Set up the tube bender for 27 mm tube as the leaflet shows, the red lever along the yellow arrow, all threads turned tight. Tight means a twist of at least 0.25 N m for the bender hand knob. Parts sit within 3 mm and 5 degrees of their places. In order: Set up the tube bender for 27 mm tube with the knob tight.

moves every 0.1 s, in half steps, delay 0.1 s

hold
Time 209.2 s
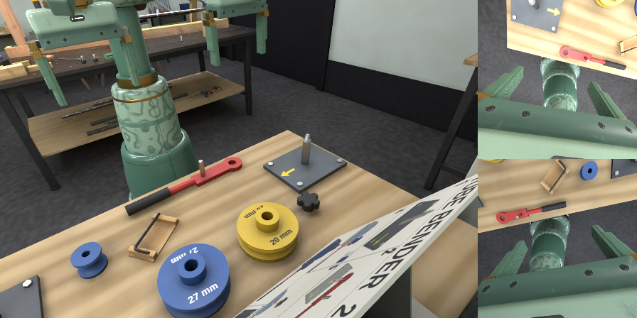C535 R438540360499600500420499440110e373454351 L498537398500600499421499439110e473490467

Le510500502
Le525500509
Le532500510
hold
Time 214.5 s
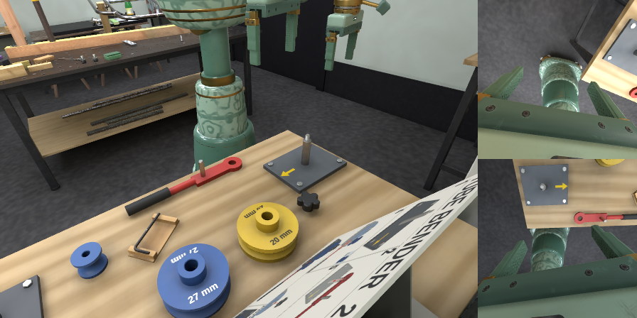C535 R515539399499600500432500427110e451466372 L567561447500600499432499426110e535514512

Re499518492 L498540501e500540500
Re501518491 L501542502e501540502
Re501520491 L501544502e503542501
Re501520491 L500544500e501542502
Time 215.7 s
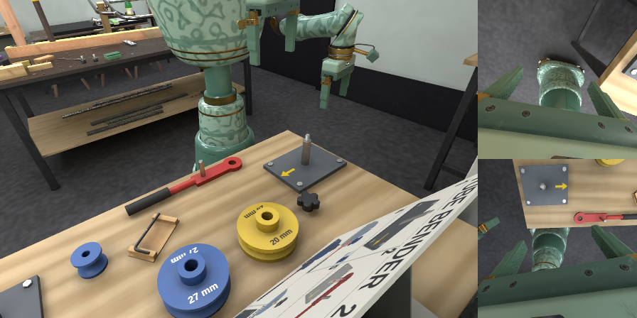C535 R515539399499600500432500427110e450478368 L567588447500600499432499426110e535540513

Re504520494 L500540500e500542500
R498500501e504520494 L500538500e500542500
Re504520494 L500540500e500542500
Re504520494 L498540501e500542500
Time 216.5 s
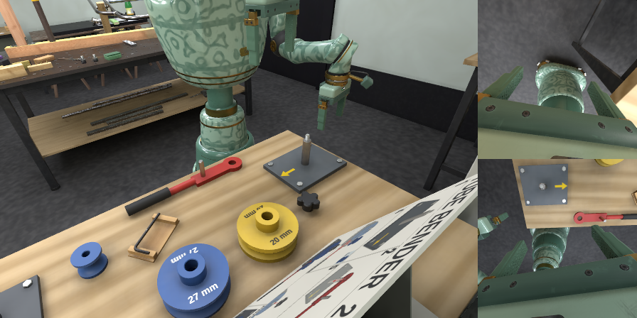C535 R515539399499600501432500427110e452488364 L567607447500600499432499426110e535561513

Re507520495 L500534500e499542498
Re507520495 L498532501e497542497
R500500500e507518495 L500528500e497540497
R498502501e507516495 L501528502e499536498
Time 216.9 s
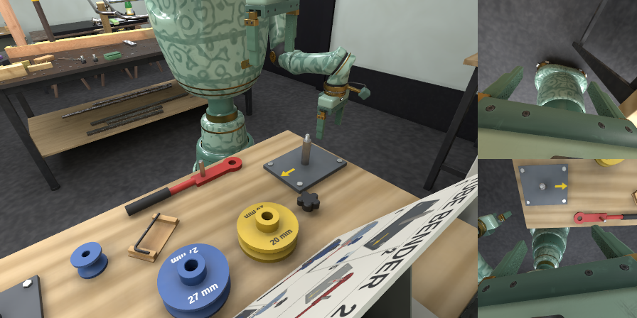C535 R515539399499600501432500427110e453491363 L567614447500600499432499426110e535568512

Re507514495 L500526500e499530498
Re506512498 L500524500e499524498
Re506510498 L498522501e500522500
R500502500498500501500e506510498 L498520501e500522500
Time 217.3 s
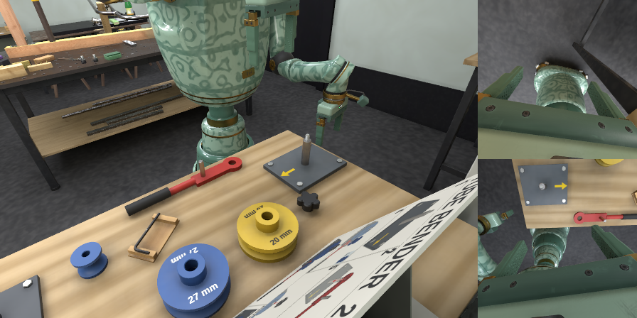C535 R515539399499600501432500427110e454495362 L567620447500600499432499426110e534576512

Re506510498 L501516502e500518500
Re504508498 L501514502e500514500
L498512501e502512499
L498508501e502510499
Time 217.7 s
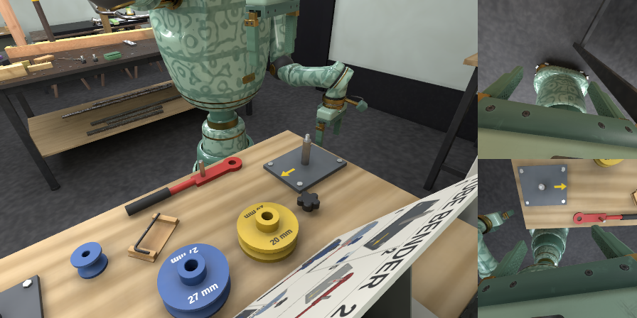C535 R515539399499600500432499427110e455497362 L567623447500600499432499426110e534579512

L500506500e502508499
hold
hold
hold
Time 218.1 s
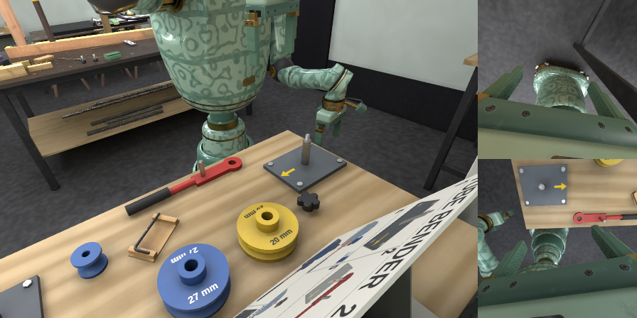C535 R515539399499600500432499427110e455497362 L567625447500600499432499426110e535581512

hold
R483512496500506500460
R465524489502512499460
R446538479501518497460
R431550475499522498460
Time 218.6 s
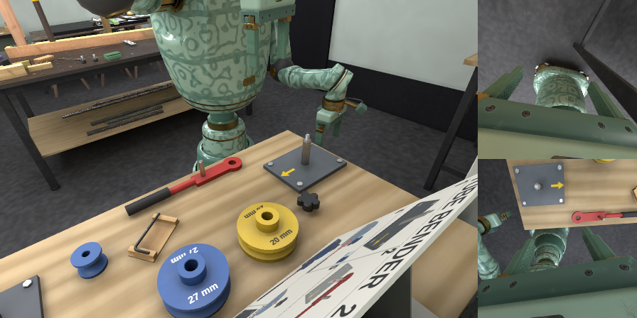C535 R510543397500600501427500431057e446501361 L567625447500600499432499426110e535581512

R426558474500524500500
R426562474501526502500
R429564476500526500500
R432566477500524500500
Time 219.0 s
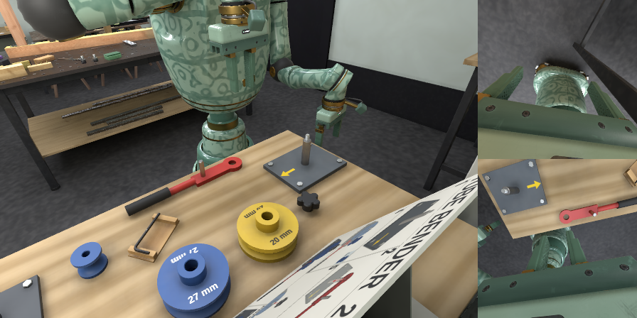C535 R494557391500600501416500446030e425508363 L567625447500600499432499426110e535581512

R433568476500522500500
R433572476500522500500
R437572479500522500500
R441568479500520500500
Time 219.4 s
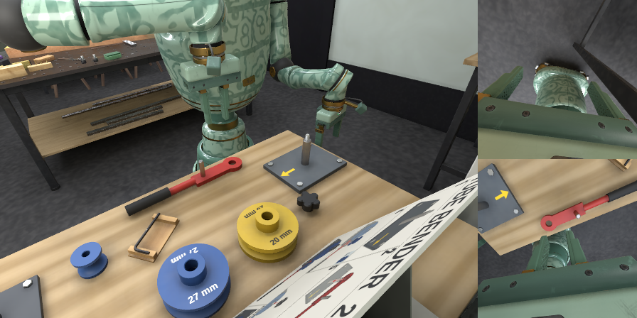C535 R479572385500600501408500462030e407510371 L567625447500600499432499426110e535581512

R454554483500516500500
R468536490500510500500
R483518496498506501500
hold
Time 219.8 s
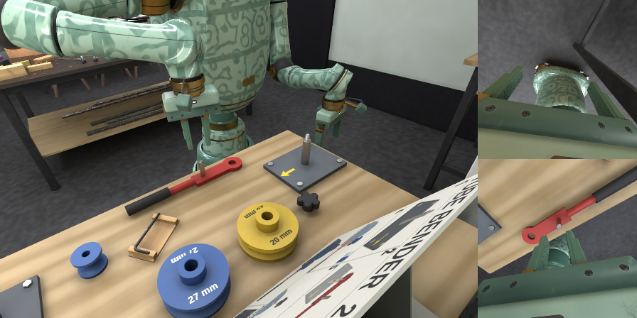C535 R470583382500600501404500472030e400509375 L567625447500600499432499426110e535581512

R500500500500500500500
hold
hold
hold
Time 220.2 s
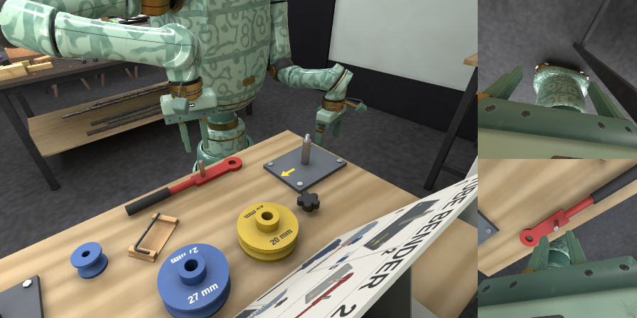C535 R470583382500600500404500472030e400509375 L567625447500600499432499426110e535581512

hold
R501498502
hold
hold
R501500502
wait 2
R503520501
R504542500
